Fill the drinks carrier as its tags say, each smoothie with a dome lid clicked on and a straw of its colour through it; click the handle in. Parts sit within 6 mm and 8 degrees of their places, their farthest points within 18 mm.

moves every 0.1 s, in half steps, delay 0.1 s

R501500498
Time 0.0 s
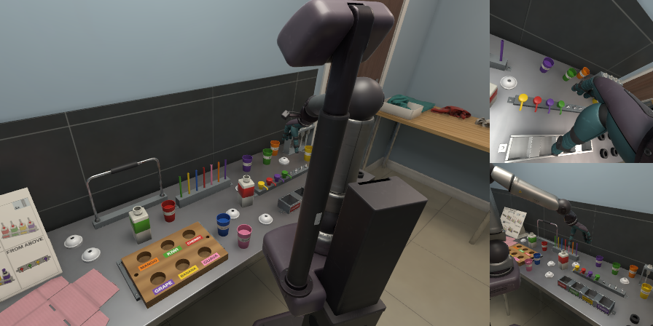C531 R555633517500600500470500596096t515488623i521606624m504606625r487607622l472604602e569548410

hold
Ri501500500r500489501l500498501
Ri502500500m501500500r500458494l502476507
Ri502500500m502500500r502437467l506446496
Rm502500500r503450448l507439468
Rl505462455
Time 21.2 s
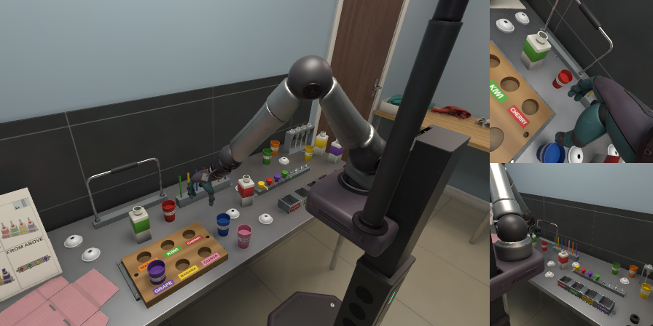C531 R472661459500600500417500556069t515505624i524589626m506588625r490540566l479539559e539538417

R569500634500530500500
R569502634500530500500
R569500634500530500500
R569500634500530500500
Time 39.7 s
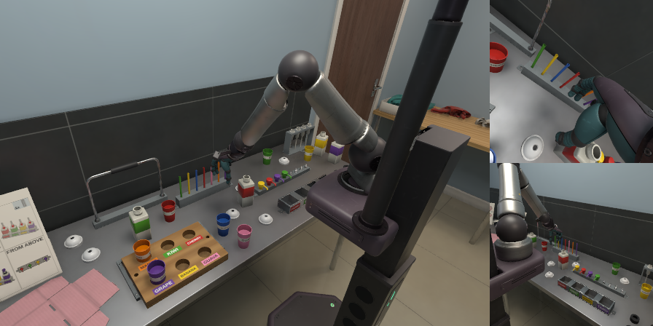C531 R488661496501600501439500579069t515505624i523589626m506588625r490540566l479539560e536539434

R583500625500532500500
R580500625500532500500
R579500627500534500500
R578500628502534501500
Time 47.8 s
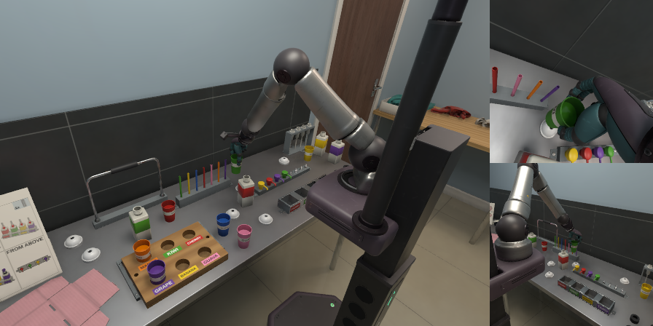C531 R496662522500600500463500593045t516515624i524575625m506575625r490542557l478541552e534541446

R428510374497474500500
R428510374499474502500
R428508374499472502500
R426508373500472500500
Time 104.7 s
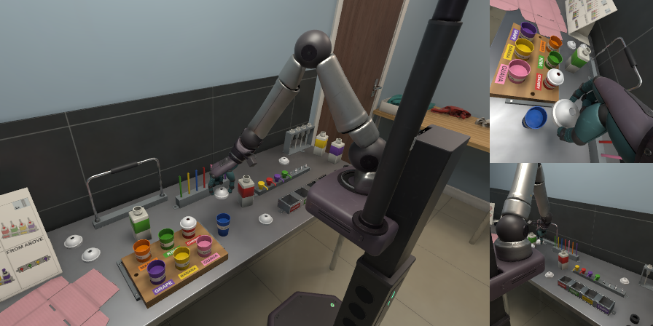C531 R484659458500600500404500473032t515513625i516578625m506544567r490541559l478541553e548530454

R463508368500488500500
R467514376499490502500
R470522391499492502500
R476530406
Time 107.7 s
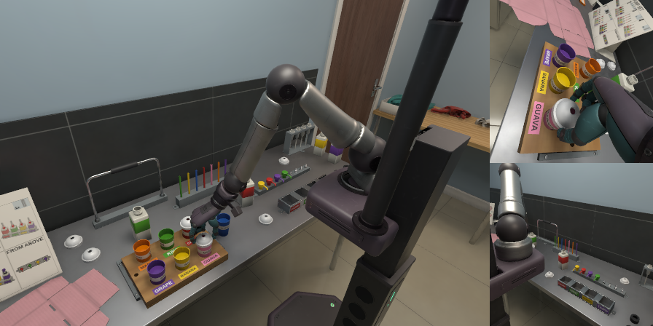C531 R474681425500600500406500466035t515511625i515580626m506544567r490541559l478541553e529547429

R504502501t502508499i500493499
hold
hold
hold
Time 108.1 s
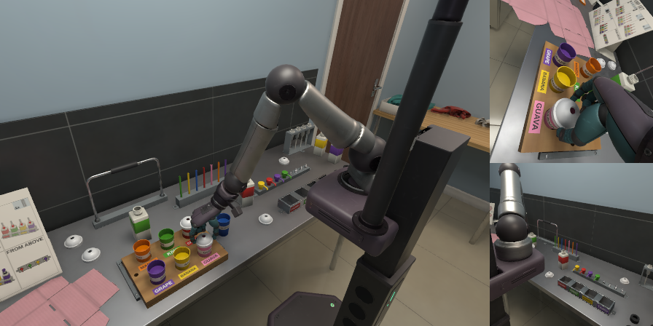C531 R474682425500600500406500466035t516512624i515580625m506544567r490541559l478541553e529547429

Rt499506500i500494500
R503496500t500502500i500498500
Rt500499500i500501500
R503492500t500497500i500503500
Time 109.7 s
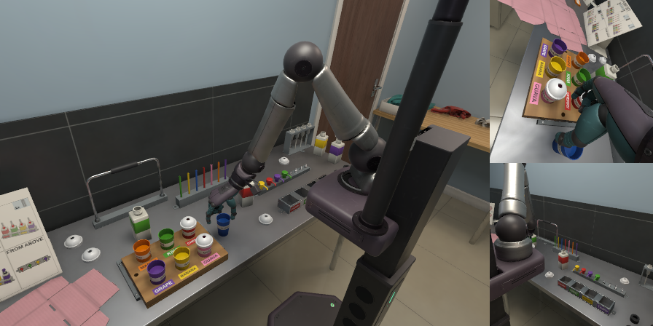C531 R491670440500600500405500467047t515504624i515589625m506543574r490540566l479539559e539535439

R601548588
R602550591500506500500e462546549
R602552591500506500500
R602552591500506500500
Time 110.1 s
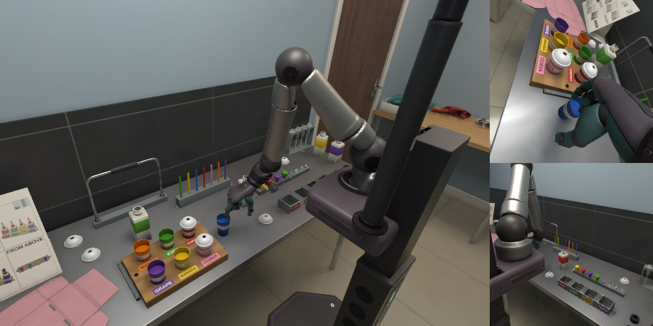C531 R507679455500600500405500470047t515504624i515589625m506543574r490540566l479539560e534542447

R603552589500506500500
R601552588
R592548581500504500500e480570588
R580540569e485564575
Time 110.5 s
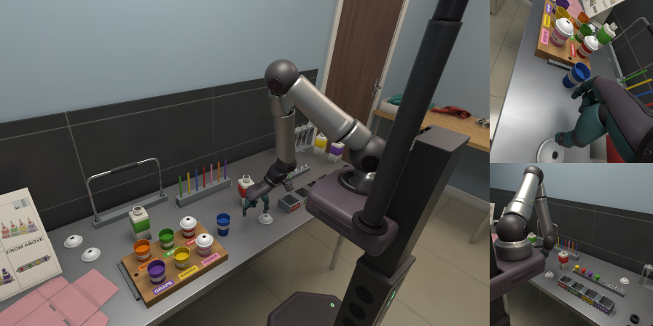C531 R523687469500600500404500473047t515504624i515589625m506543574r490540566l479539560e529553462

R563530553
R546522538
R529514522
R514506511
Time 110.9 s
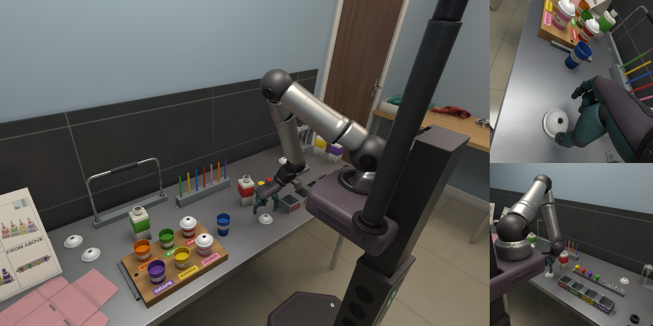C531 R532692477500600500404500473047t515504624i515589625m506543574r490540566l479539560e528560470

R508502503500502500500
R503498500
R503498500
hold
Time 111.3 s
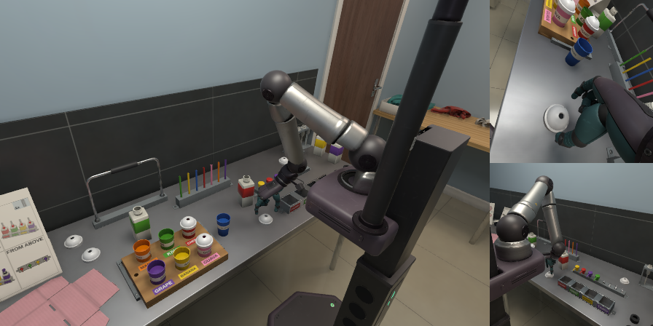C531 R532692477500600500403500474047t515504624i515589625m506543574r490540566l479539560e528560471

R503508500
R503522500
R503538500
R500546500
R503546500
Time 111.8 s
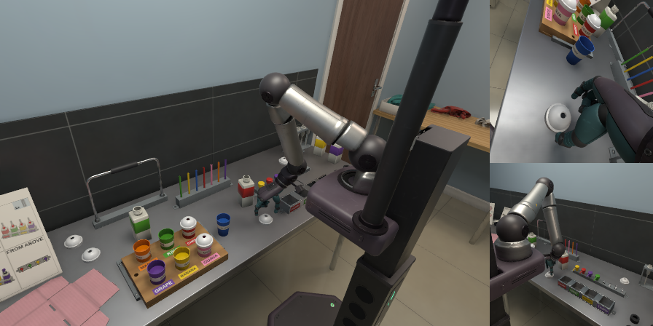C531 R532696477500600499403500474047t515504624i515589625m506543574r490540566l479539560e527565472

R503540500
R503528500
hold
hold
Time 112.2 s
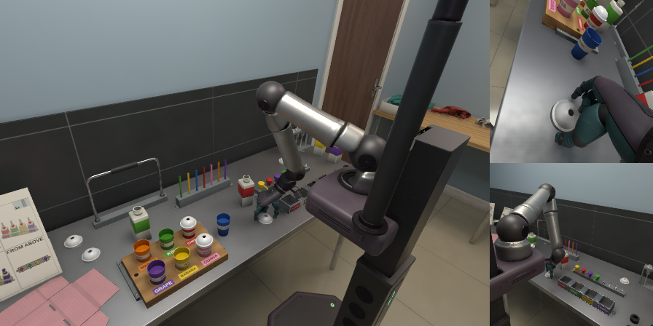C531 R532702477500600499403500474047t515504624i515589625m506543574r490540566l479539560e525571474

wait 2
Rt500504500i501495500
hold
Rt500504500i500495500
Rt500504500i500495500
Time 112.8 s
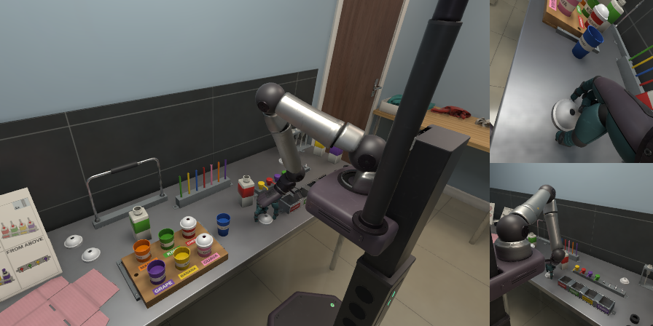C531 R532702477500600500403500474041t515508624i515584625m506543574r490540566l479539560e525571474

Rt500504500i500495500
Rt500504500i500495500
Rt500499500i500499500
Rt500504500i500495500m500500499r500500499l500500499
R503490500t500505500m500500497r500500497l501500497
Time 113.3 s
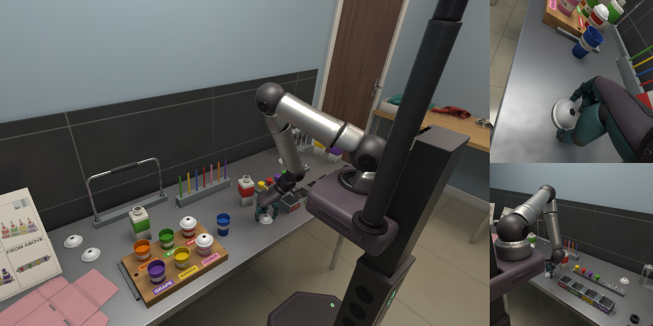C531 R532702477500600500403500474037t515510625i515580625m506543574r490540566l479539559e525571474

R503476500t500507500i500494500
R500454497m500500497r500500497l501500497
R496434495i501494499m500500497r500500497l500500498e516430469
R491420488m500500497l500500498e521414456
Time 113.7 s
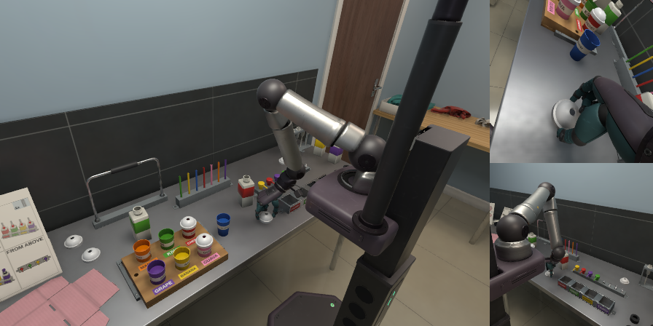C531 R532697477500600500403500474035t515511625i515579626m506544570r491540562l479539556e527565472

R485418483t501506499m500500497r500501498l500501498
R477422474
R469428468
R459436461t500506500i500495500m500501499r499501499
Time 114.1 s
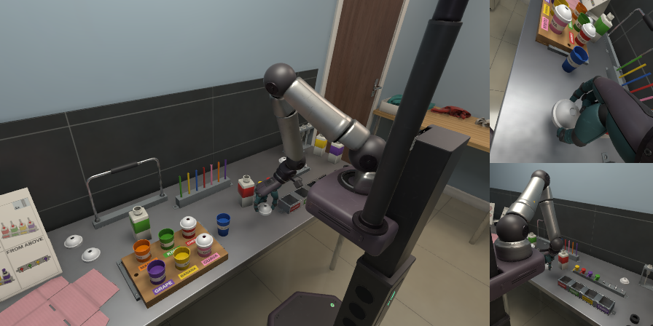C531 R528684473500600500403500474034t516512624i515578625m506544567r491541560l479540554e531551464

R453444456
R446454448
R438460442
R430466433e521460430
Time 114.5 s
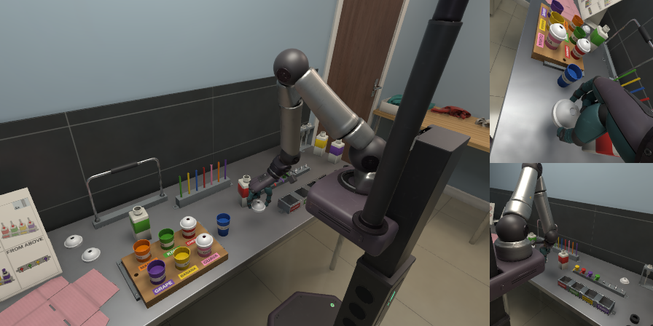C531 R520676466500600500403500474034t515512624i515579625m506544566r490541559l479540554e536540454

R421472426
R412478417
R404484411
R398484406
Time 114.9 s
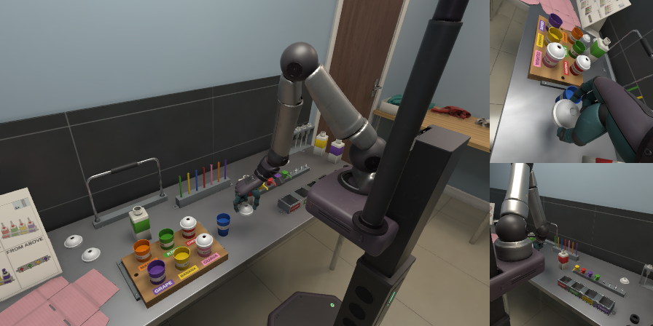C531 R505672453500600500403500474034t515513624i515579625m506544566r490541559l479540554e539536443

R398486403e502496438
R396486402e498502443
R394486401e496506449
R394486401t500506499i501493499e492512458
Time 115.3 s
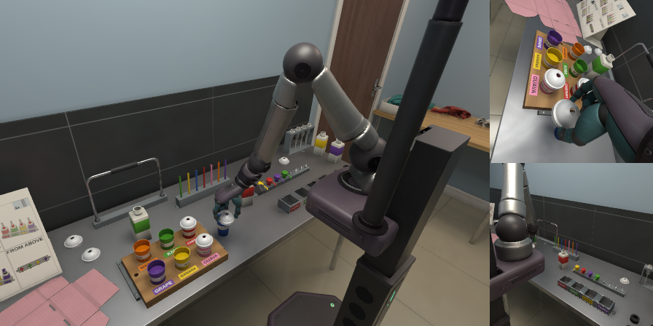C531 R488670437500600500403500474034t515513624i515578625m506544566r490541559l479540554e539535434

R394488401e486516466
R396490405e481522473
R400496407e474530478
R409504418e469536481
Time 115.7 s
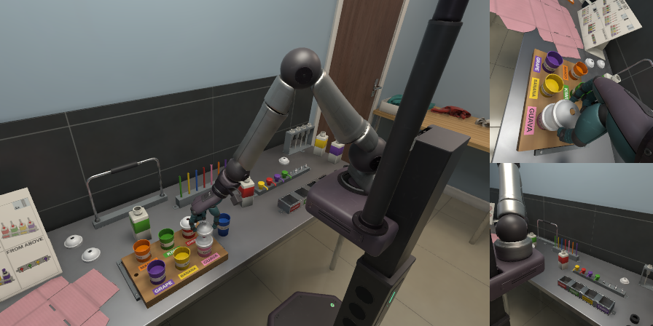C531 R470669422500600500403500474033t515512624i516577625m506544566r490541559l479540554e536539430

R424512429e466540482
R443520446e467540480
R462526464e473538476
R479524479
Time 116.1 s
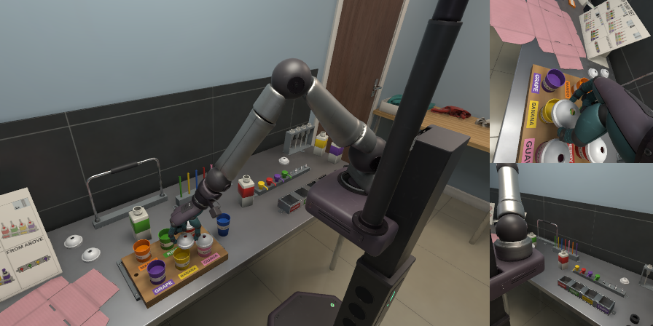C531 R459672412500600500403500474033t515513624i516577625m506544566r490541559l479540554e531545427

hold
hold
R503500500
hold
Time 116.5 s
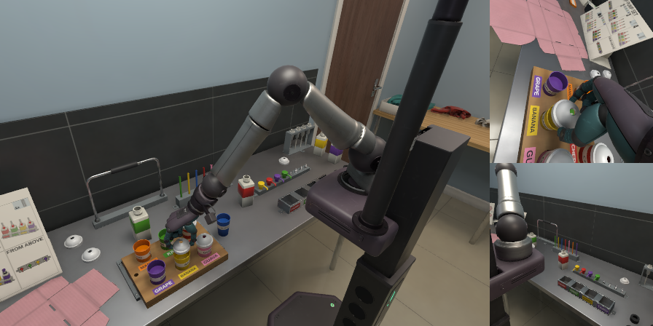C531 R458674411500600500403500474033t515513624i516577625m506544566r490541559l479540554e530547425

hold
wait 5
R503508500
R501520498
R501530498
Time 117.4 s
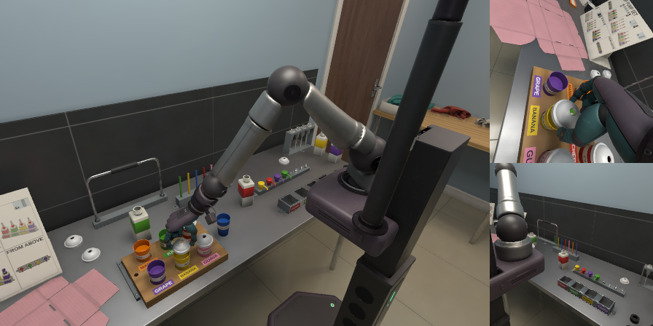C531 R458675411500600500403500474033t515513624i516577625m506544566r490541559l479540554e529548424

R500534500
R502530501
R503526500
R503516500
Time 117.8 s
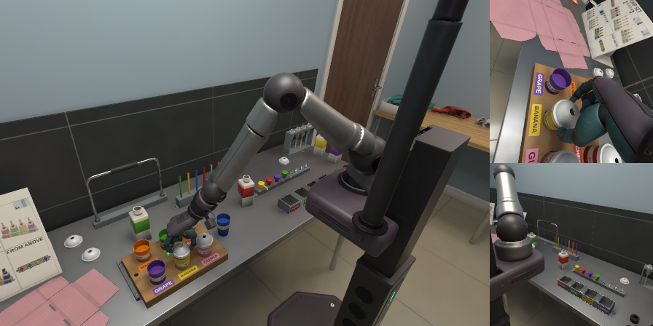C531 R457680411500600500403500474033t515513624i516577625m506544566r490541559l479540554e527552422

hold
hold
hold
hold
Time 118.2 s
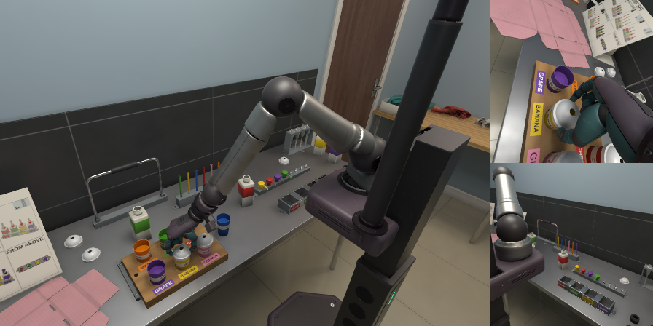C531 R457682411500600500403500474035t515512624i516579625m506544566r490541559l479540554e526553421

hold
Rt500504500i500496500
R503496500t500501500i500499500
R503494500t500498500i500502500
R503490500t500496500i500504500
R504476501t500493500i500509500m500500502r500500502l500500501
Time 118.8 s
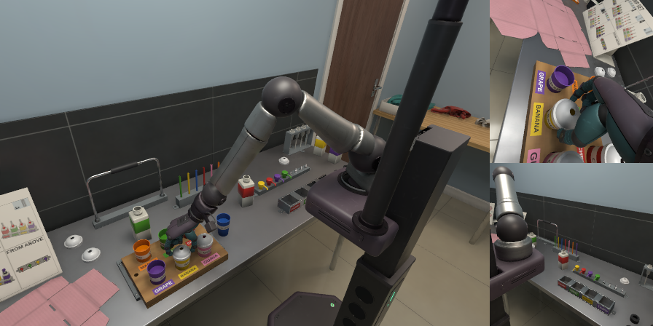C531 R457681410500600500403500474038t515509624i515581625m506544566r490541559l479540554e526553421

R505460504t500495500m500499505l500499503
R508444509t500498500i500504500m500499505l501498503
R512434517m500500505r500500502l501498503
R520434530m500500503r500500502l500500502
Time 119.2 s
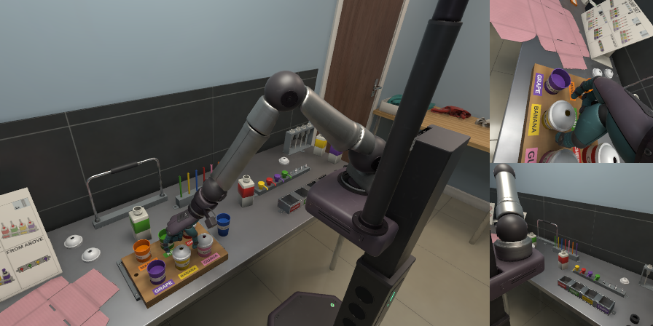C531 R458675411500600500403500474047t515504624i515589625m506543571r490541562l479539557e530547426

R527440544m500500502r500500502l500500502
R536450558500502500500m500500501r500500502
R543458571500506500500
R552468583500510500500r500500502
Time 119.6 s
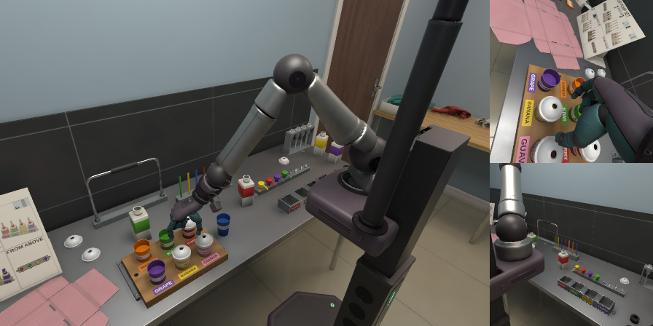C531 R462666418500600500403500475046t515505624i515589625m506544574r490541564l479539559e536538435

R558478595500516500500r500499501e536466522
R564488607500524500500r500499501e531472506
R566494614500532500500e524478496
R571498621500538500500e519482492
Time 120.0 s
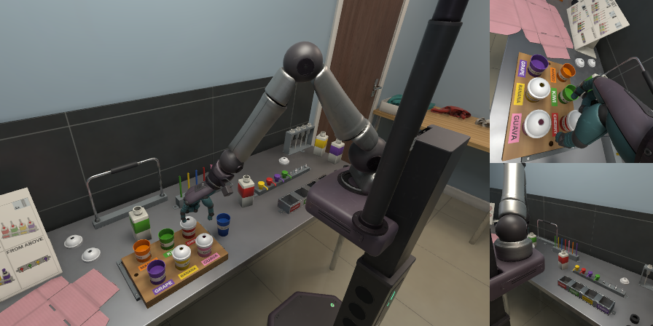C531 R471662434499600500401499484046t515505624i515589625m506544574r490540566l479539559e541533437

R573502625501544498500e513488493
R575504626501546498500e508492496
R575504626501548498500e505496504
R575504626500548500500e501500511
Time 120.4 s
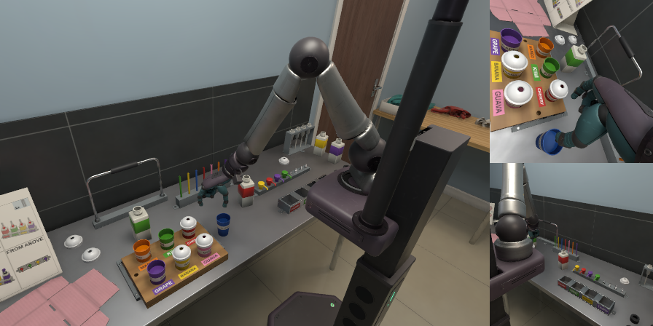C531 R482663454500600500400500509046t515505624i515588625m506544574r490540566l479539559e543531437

R574504627500548500500e498502519
R575504629500546500500
R576504627501546498500
R576504627501546498500
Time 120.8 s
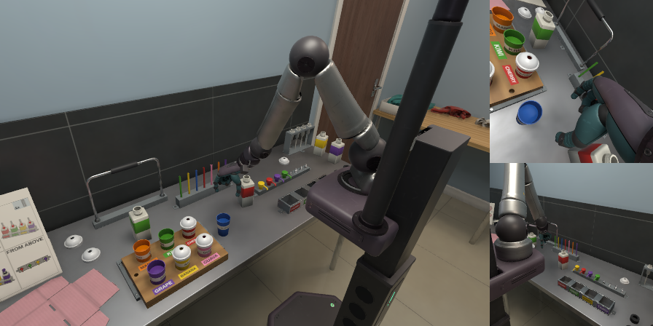C531 R494664475500600499406500535046t515505624i515589625m506544574r490540566l479539559e543532441

R575504626501548498500
R575504626500548500500
R575504626502548501500e493514548
R575504626502548501500e494516551
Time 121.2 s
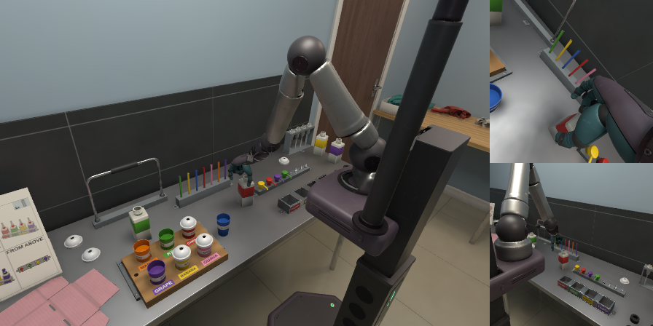C531 R506665495500600499419501558046t515505624i515588625m506544574r490540566l479539559e543533450

R574504627502546501500e495518552
R574504627501546498500e499518560
R576504627501546498500e504518564
R575504626501548498500e507518566
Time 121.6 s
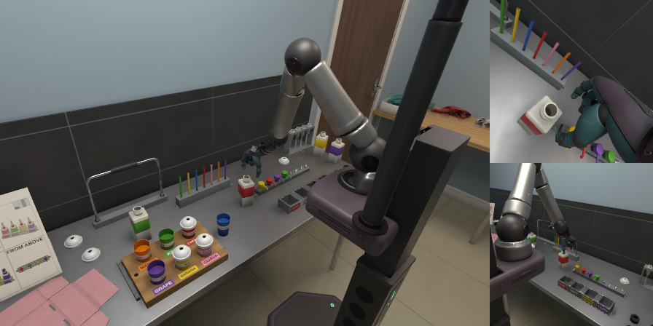C531 R518666516500600500437500577046t515505624i515588625m506544574r490540566l479539559e543536459

R575504626500548500500e510520569
R575504626500548500500
R575504626500548500500
R575504626501546498500
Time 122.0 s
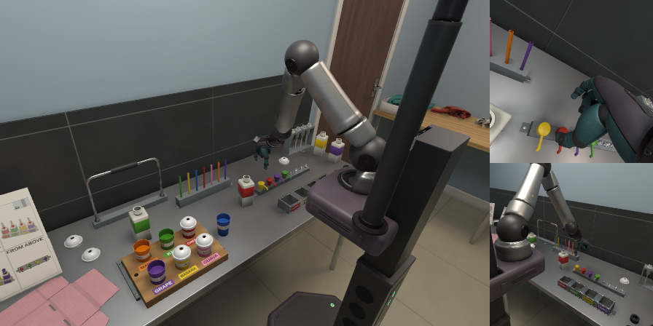C531 R530667537500600499460501592046t515505624i515588625m506544574r490540566l479539559e545539471

R575504626503546500500
R575504626503546500500
R575504626502548501500
R573504625500548500500
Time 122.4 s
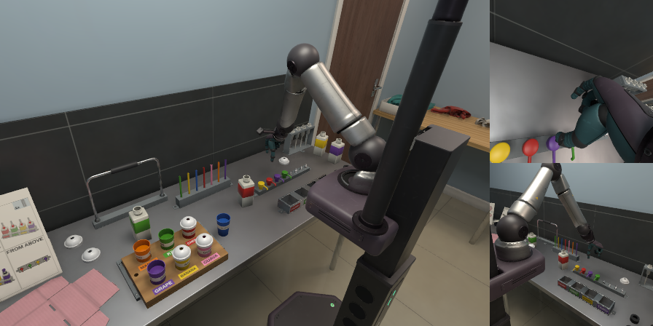C531 R542668557500600500485500599046t515505624i515588625m506544574r490540566l479539559e549543483

R572504623500546500500
R569506617500542500500
R565512608500536500500
R560518599501528498500
